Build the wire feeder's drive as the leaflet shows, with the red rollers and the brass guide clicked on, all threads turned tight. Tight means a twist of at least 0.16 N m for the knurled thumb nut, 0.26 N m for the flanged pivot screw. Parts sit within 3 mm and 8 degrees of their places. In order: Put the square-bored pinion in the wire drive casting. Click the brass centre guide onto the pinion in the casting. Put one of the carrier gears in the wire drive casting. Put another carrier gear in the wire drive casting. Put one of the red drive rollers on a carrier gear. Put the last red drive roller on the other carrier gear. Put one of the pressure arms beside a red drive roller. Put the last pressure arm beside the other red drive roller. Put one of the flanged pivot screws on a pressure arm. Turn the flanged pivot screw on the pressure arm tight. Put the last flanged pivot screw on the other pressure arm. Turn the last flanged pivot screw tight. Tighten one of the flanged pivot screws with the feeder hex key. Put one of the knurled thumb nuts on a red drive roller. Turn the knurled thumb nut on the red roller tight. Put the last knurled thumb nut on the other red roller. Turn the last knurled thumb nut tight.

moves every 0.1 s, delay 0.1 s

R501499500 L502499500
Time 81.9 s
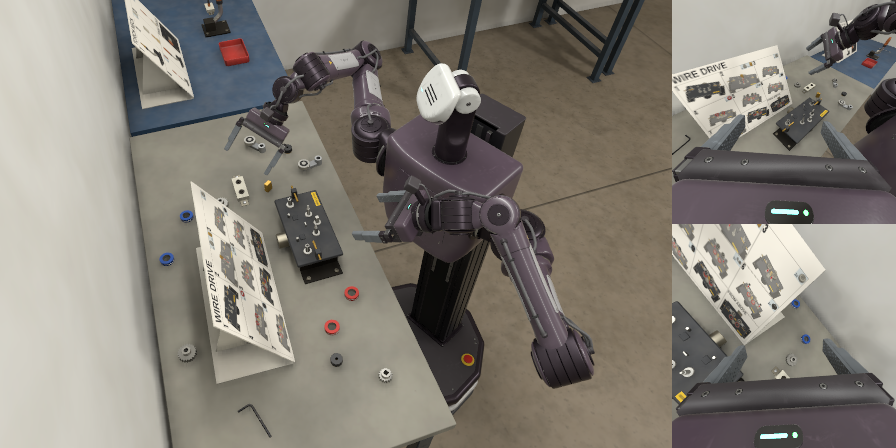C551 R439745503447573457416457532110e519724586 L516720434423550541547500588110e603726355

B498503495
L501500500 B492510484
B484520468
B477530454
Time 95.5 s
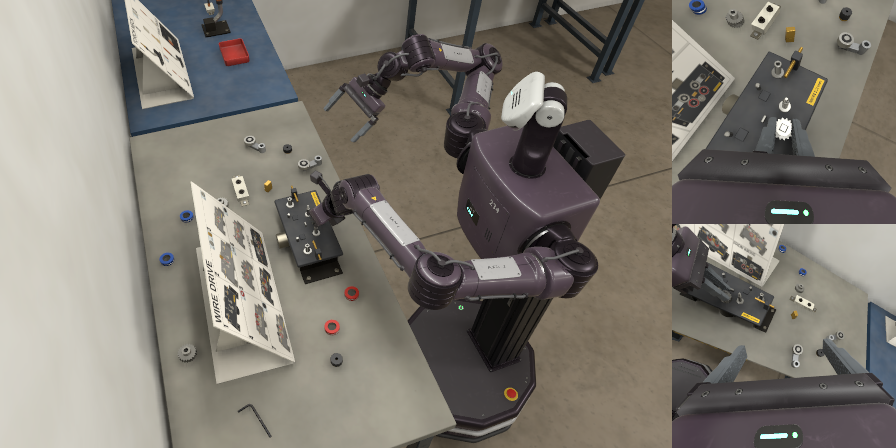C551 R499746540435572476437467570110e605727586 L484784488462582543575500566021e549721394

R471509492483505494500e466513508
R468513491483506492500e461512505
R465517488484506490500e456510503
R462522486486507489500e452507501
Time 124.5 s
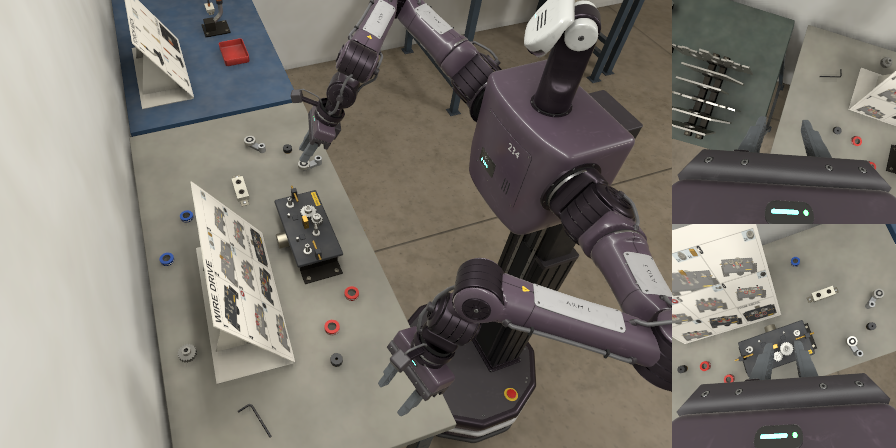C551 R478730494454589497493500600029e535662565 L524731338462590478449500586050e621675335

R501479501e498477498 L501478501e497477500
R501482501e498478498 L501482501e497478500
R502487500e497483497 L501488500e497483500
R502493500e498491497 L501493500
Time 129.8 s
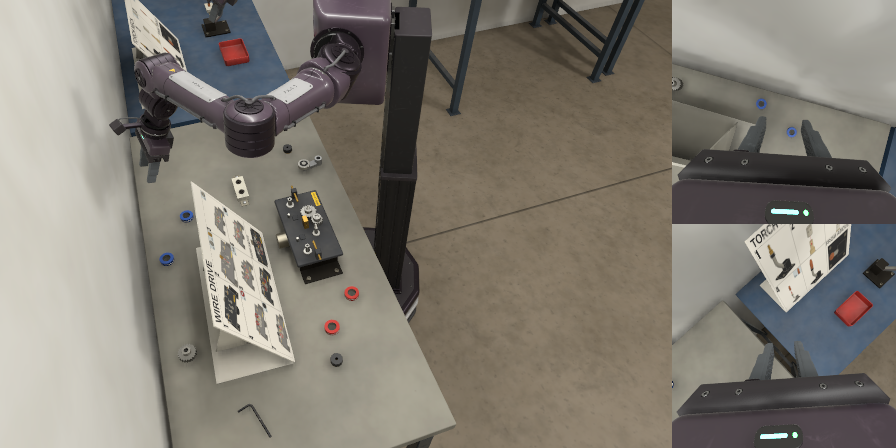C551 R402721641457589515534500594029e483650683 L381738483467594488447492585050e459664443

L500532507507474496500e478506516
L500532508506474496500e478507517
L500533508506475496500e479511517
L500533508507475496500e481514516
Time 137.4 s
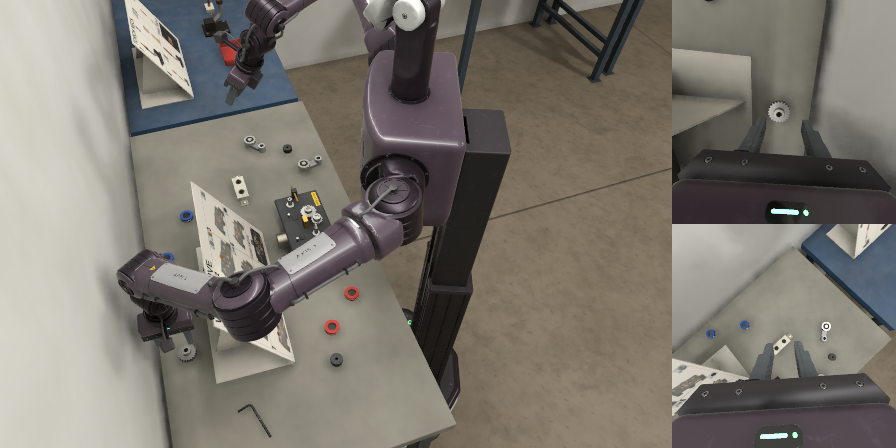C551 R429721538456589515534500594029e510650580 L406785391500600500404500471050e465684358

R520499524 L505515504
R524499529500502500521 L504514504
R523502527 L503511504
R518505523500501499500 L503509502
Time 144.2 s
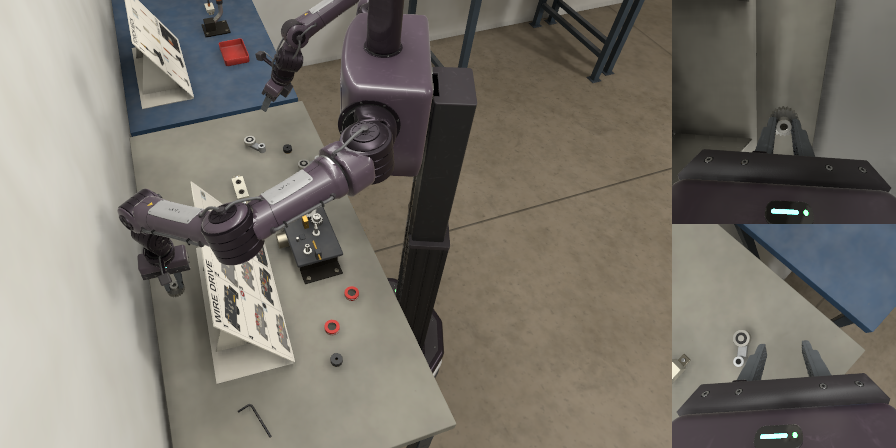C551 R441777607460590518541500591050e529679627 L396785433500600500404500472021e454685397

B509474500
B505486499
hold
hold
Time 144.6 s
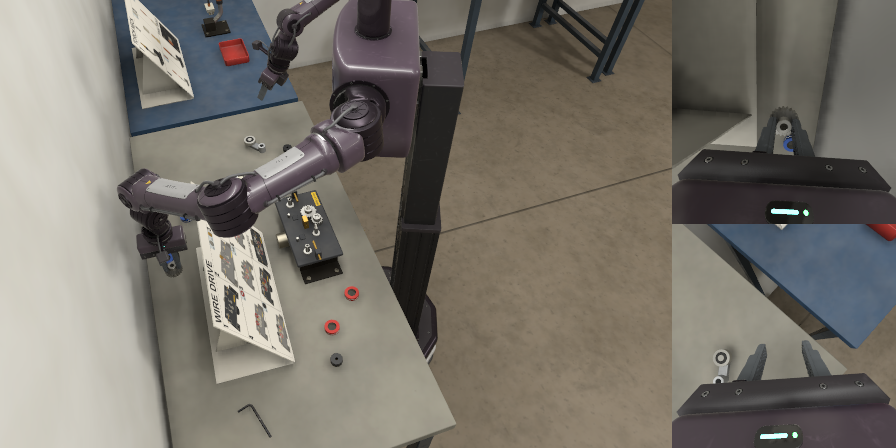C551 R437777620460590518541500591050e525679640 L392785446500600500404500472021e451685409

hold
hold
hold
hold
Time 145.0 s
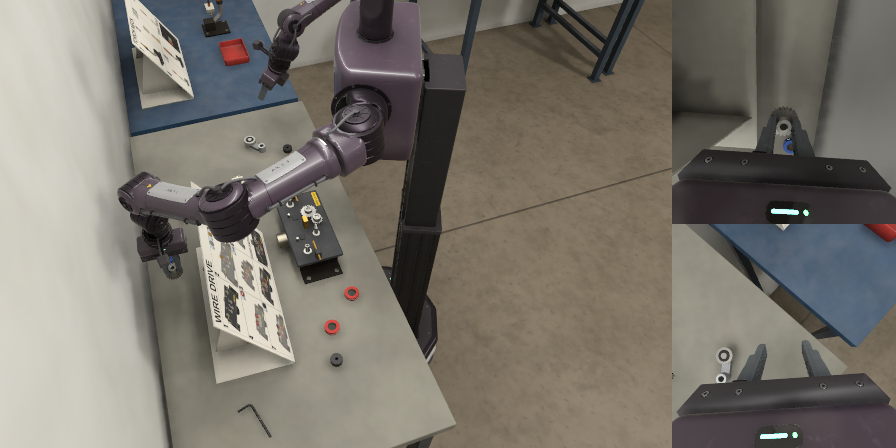C551 R438776618460590519541500591050e526679639 L393785444500600500404500472021e451685409

hold
hold
hold
hold
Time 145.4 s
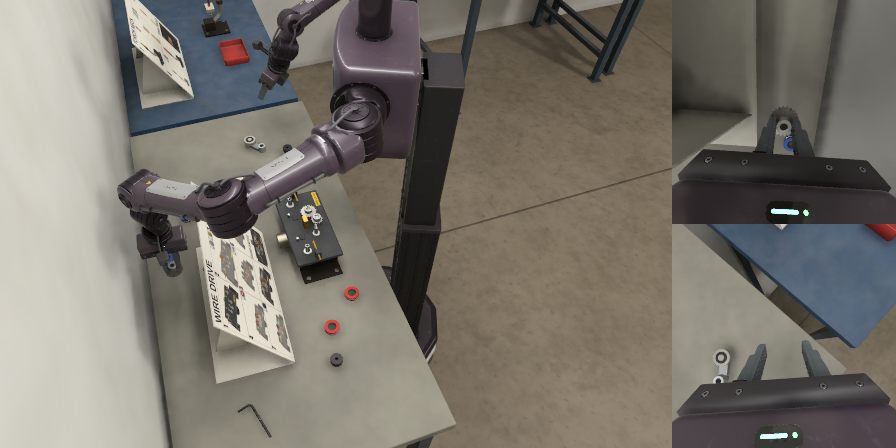C551 R438777619460590518542500591050e526679639 L392785445500600500404500472021e450685410

B501498500
B504490500
B508478500
B512466501
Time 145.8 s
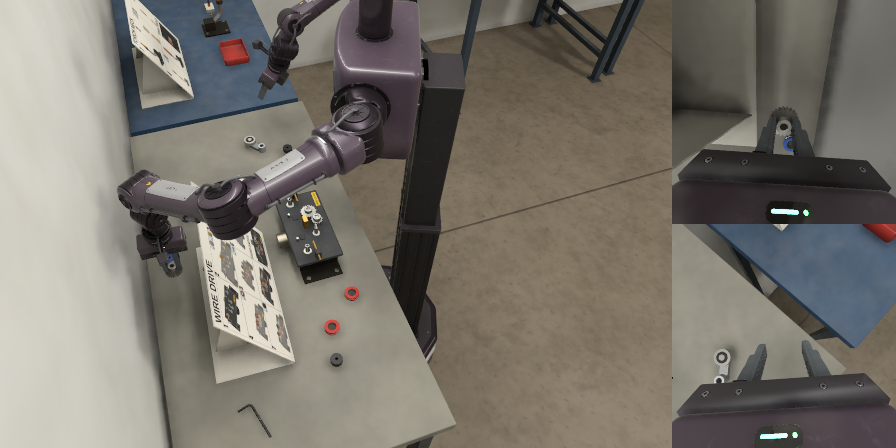C551 R438776620460590519542499591050e525679641 L392785446500600500404500472021e450685411

B515457501
B518451501
B519448501
B519448501
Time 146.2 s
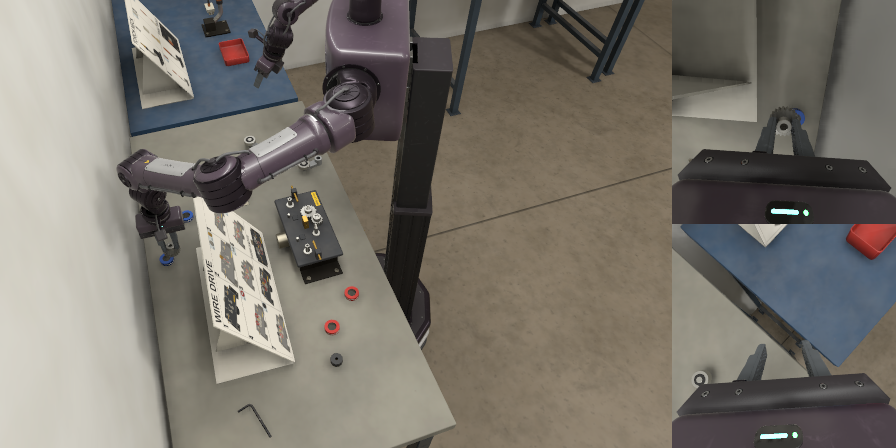C551 R432777639460590518541500591050e519679659 L387785465500600500404500472021e445685430

B518450501
B516456501
B513464500
B509474500
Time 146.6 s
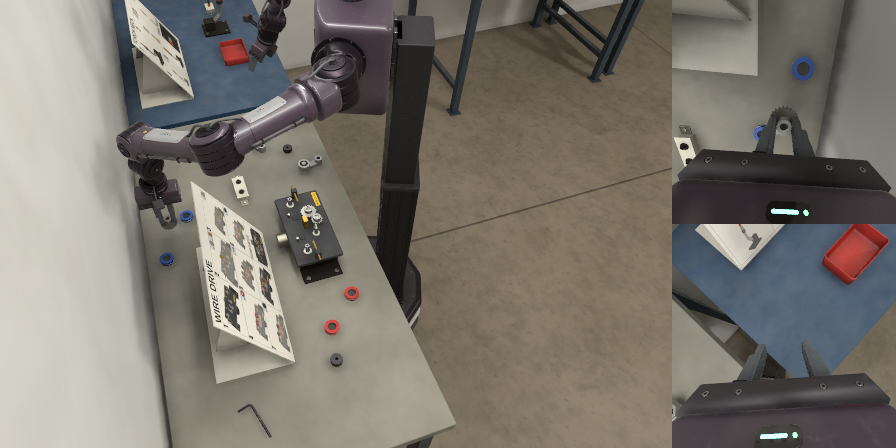C551 R425777661460590518541500591050e513679682 L381785487500600500404500472021e439685452

B505486500
hold
hold
hold
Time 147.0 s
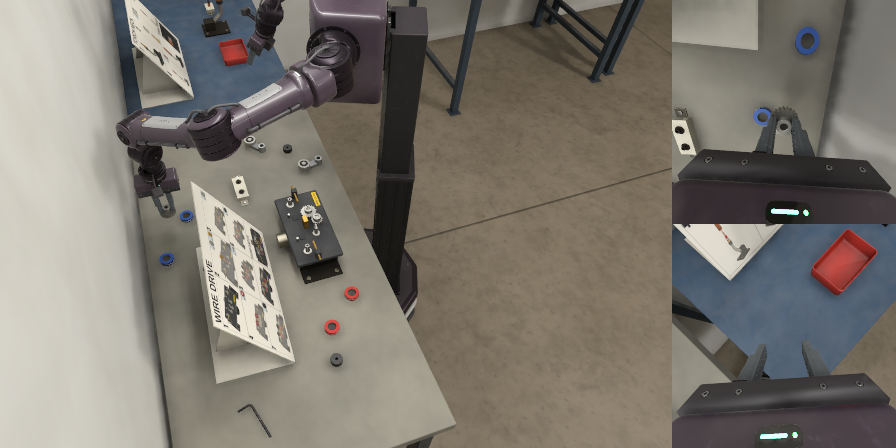C551 R423777669460590518541500591050e511679690 L378785495500600500404500472021e437685459

hold
hold
hold
hold
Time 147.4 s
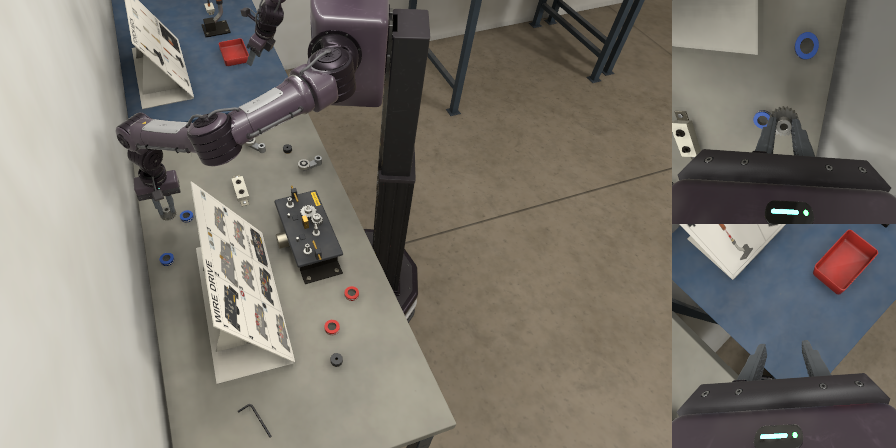C551 R423777668460590518541500591050e510679689 L379785494500600500404500472021e437685459

hold
hold
hold
L505495504500507502500
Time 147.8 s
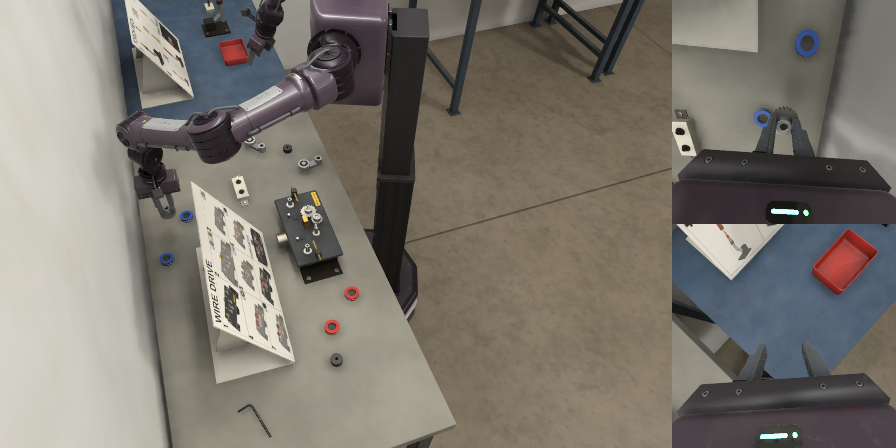C551 R423777668460590518541500591050e511679689 L379785494500600500404500472021e437685459

L509490510499515503500
L514484515499523505500
L518480518499530506500
L520477520498534508500
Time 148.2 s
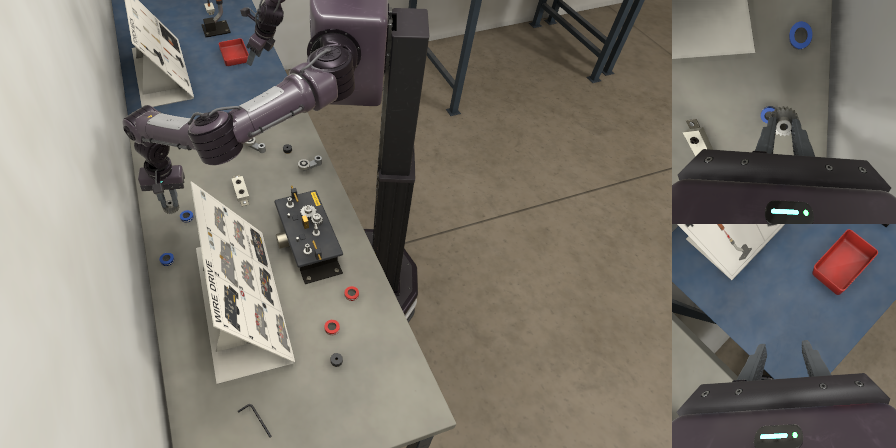C551 R423777668460590518541500591050e511679689 L382781498495600500400495493021e439683456

L521477522498536508500
L522477524498536507500e507487490
L522478524498536508500e507488492
L522485524497536508500e504492495
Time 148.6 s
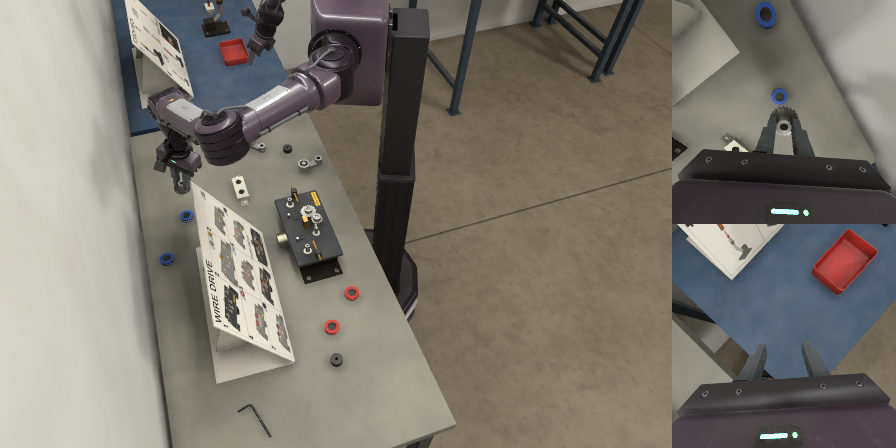C551 R423777668460590518541500591050e510679689 L391771508484599502412485546021e443677451

L522492524495536509500e501495499
L523496525493536509500
L523498525492535510500
L523500525491534510500
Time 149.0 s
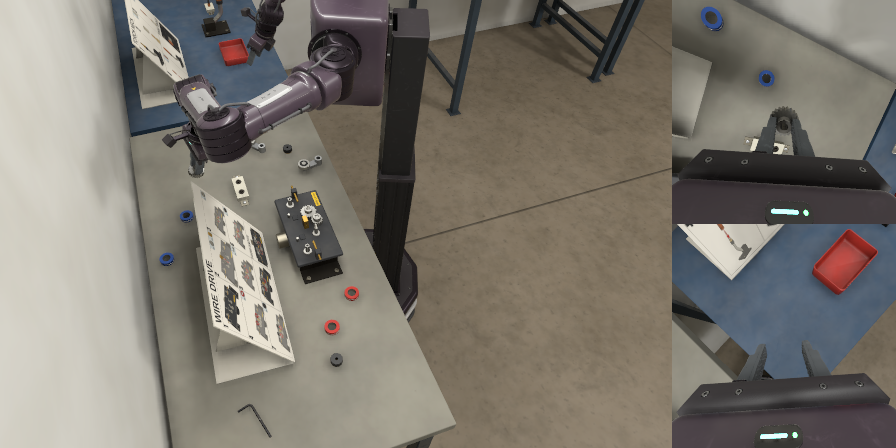C551 R423777668460590518541500591050e510679689 L401767520473596507453481586021e444675450

L523500525490533511500
L521499523490531510500e486497516
L519499520492528509500e488496514
Re497500500 L515499515494522507500e492499511
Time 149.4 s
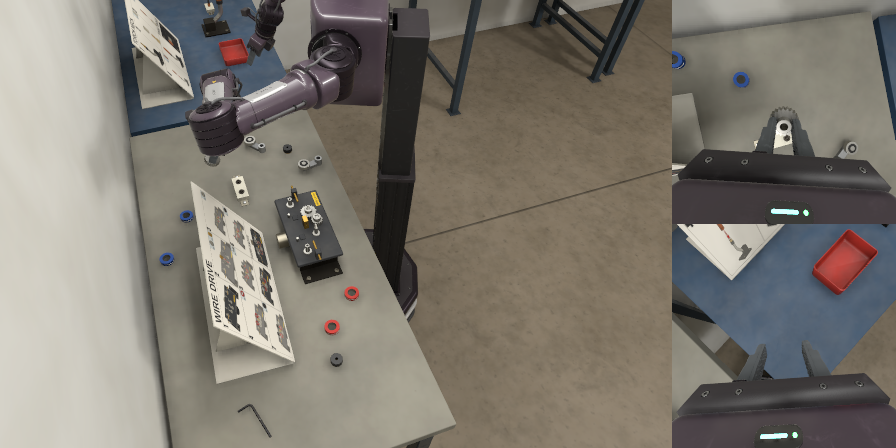C551 R423777668460590518541500591050e510679689 L410767531462592509504492600021e439674455

L511499510496514504500
L506499505498507502500
L503500500
hold
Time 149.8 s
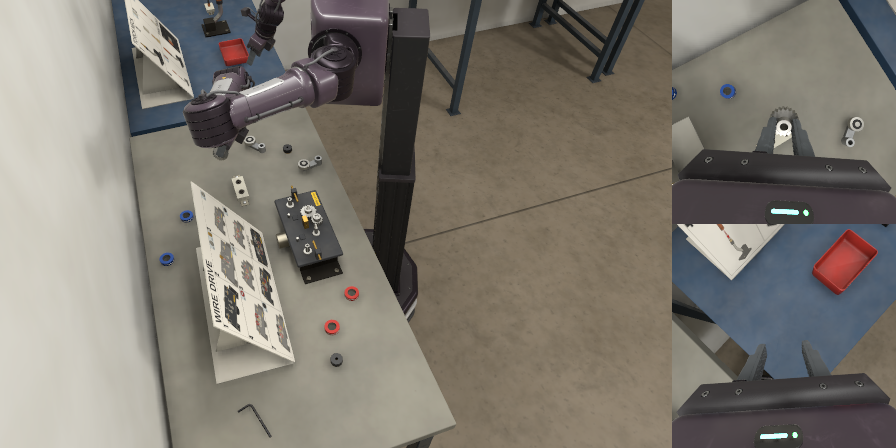C551 R423777668460590518541500591050e510679689 L415767536458590512528500596021e437674459

hold
hold
B496504502
B489510506
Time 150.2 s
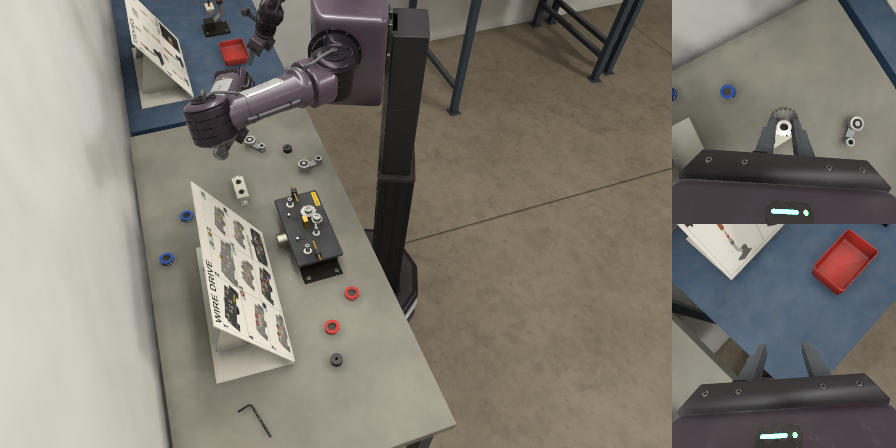C551 R423777668460590518541500591050e510679689 L415767536458590512528500596021e437674459

B481517511
B473524516
B466530520
B461534523
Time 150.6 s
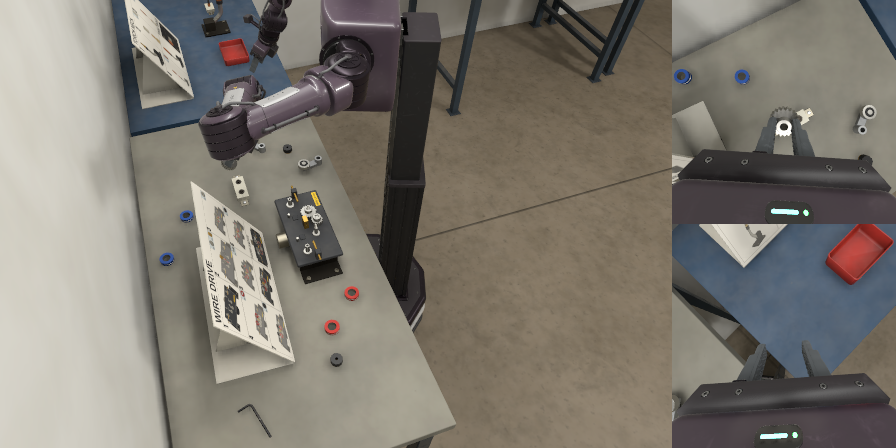C551 R428777656460590516537500593050e514679682 L424767523458590511525500597021e448674448

B456538525
B453541527
B451542529
B451543529
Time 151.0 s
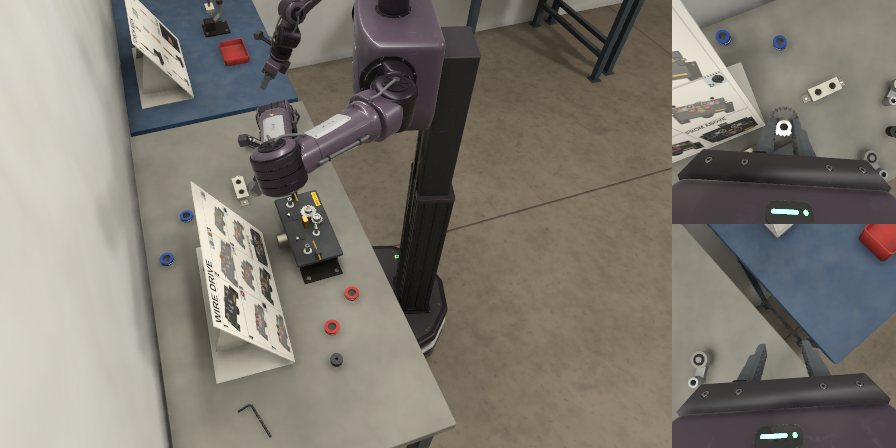C551 R439777629458590513530500595050e522679663 L447767497457590507517500599021e474674425

B451542529
B453541528
B456538526
B461534522
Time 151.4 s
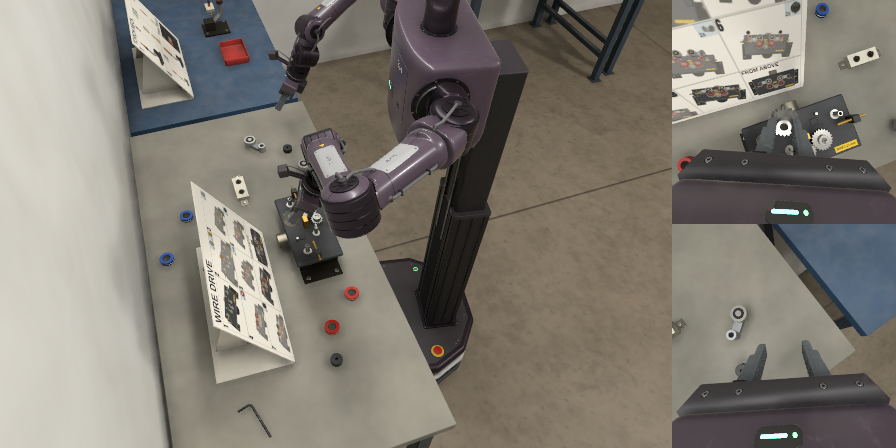C551 R454777602457590510521500598050e533679643 L473767470456590504508500600021e507674402

B467529519
B474524516
B481517512
B488510507
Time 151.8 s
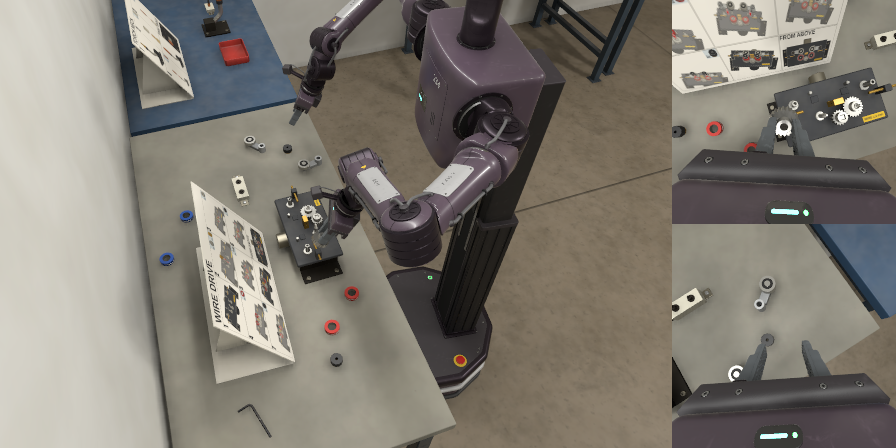C551 R465777585457590507516500599050e542679629 L491767455456590501502500600021e531674387

hold
hold
hold
hold
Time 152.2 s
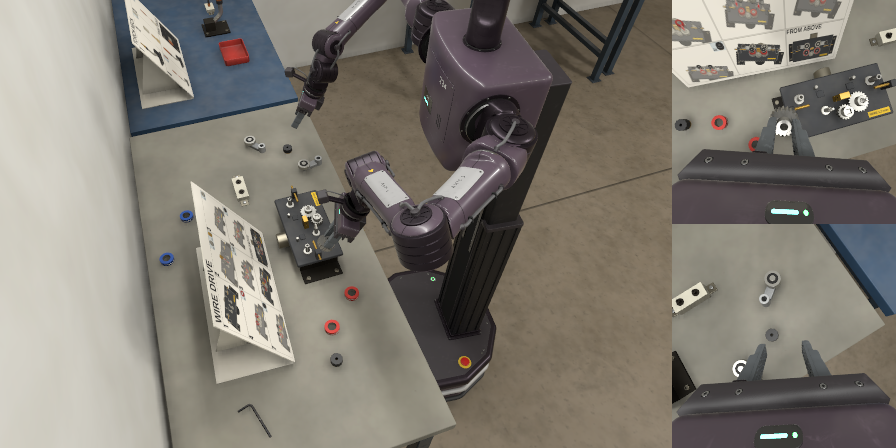C551 R466777583457590507515500599050e544679627 L493767453456590501501500600021e536674385

hold
hold
hold
hold
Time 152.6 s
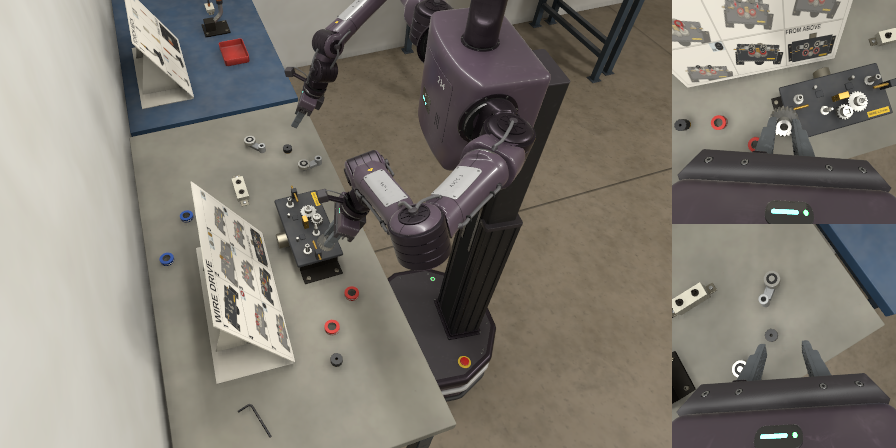C551 R466777583457590507515500599050e544679627 L494767453456590501502500600021e535674385

hold
L499499504501496498500
L499499508503492496500
L498499513505487493500
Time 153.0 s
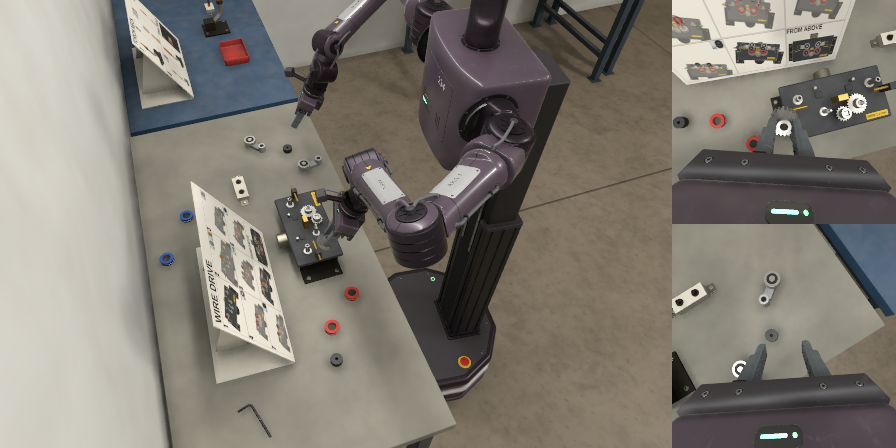C551 R466777583457590507515500599050e544679627 L493767455458591500497499600021e534674386

L496499516506483491500
L494499519507481489500
L494499521507480489500
L494500521506479489500e480499525
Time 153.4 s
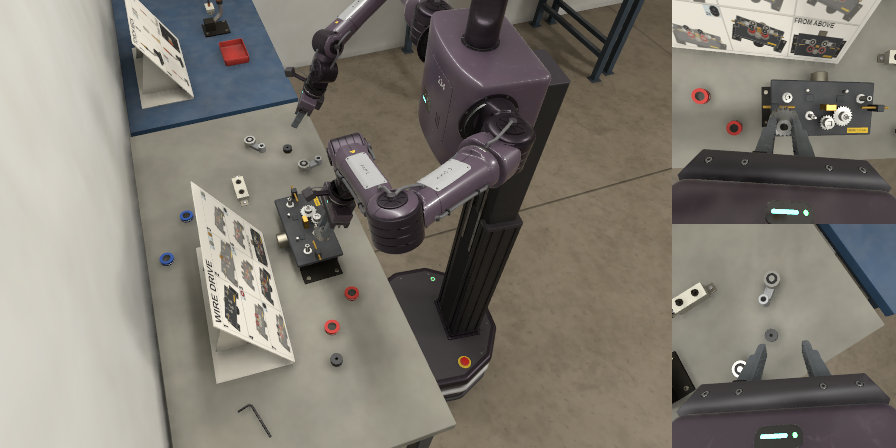C551 R466777583457590507515500599050e544679627 L490767463472596500470492595021e526675394

L495502520505479489500e480493528
L494504519503479489500e481496530
L494506519502479490500e483501529
L495508518502481491500e486502527
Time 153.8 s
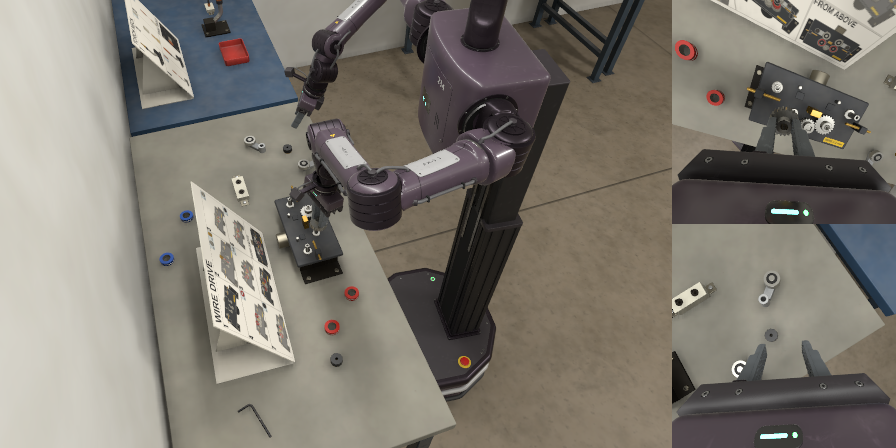C551 R466777583457590507515500599050e544680627 L487769472490599499440494580021e518674406

L496509515502484492500e489502524
R502499499 L498511508501490495500e493507514
L500511502
L502507499500499500500
